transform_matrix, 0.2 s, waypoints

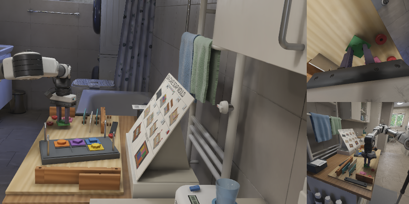R 575 118 51, 1 1 -100, -89 46 0, 28. Camera 760 -1424 552, 14 96 -25, 99 -13 7
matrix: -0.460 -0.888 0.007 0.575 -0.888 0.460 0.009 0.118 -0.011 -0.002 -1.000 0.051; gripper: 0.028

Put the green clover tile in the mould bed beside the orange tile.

matrix: -0.468 -0.884 0.000 0.580 -0.884 0.468 0.004 0.082 -0.003 0.001 -1.000 0.065; gripper: 0.000
